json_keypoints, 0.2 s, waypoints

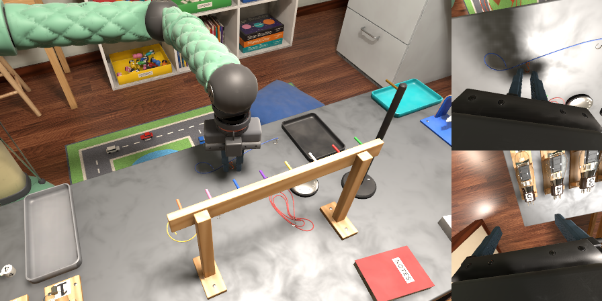R 885 54 178, 0 0 -100, 0 100 0, 110. L 592 784 17, 0 0 -100, 35 94 0, 17. Camera 1037 585 586, -63 26 -73, 40 92 -1
{"right": {"points": [885.3, 53.9, 297.9, 885.1, -11.4, 178.1, 885.2, 118.6, 177.7]}, "left": {"points": [592.6, 784.2, 136.7, 598.8, 801.6, 16.7, 585.7, 766.7, 16.8]}}

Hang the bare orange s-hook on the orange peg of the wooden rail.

{"right": {"points": [885.0, 53.9, 298.1, 884.9, -11.3, 178.2, 885.0, 118.7, 178.1]}, "left": {"points": [591.8, 784.0, 132.4, 598.3, 801.3, 12.4, 585.2, 766.4, 12.5]}}
